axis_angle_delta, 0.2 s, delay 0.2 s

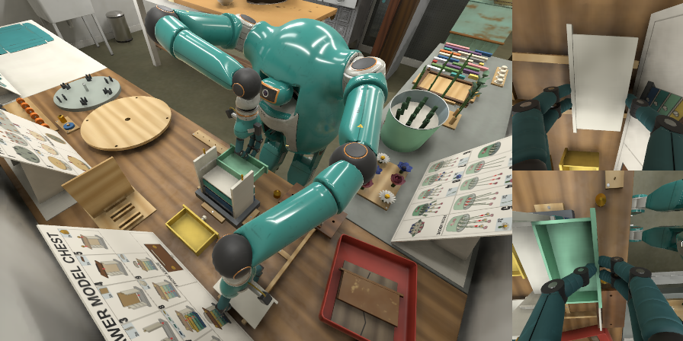R 342 61 139, 0 1 -100, -100 0 0, 1, tips 0 -9 146, 12 8 147, -12 8 146. L 625 291 28, -3 0 -100, 100 2 -3, 74, tips 0 48 145, 12 -44 146, -12 -44 146. Base. Camera 728 418 668, -50 -42 -76, -66 75 1

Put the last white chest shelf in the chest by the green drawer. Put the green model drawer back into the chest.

right position: 2.6 0.2 0.0; rotation: 0.04 -0.06 -1.00 0.5; gripper: 0.0; thumb: 0.0 1.6 -0.8; index: 0.0 -1.4 -0.6; middle: 0.0 -1.1 -0.5
left position: 0.0 0.0 0.0; gripper: 5.9; thumb: 0.0 -1.2 -0.1; index: 0.0 0.9 -0.1; middle: 0.0 1.0 -0.1
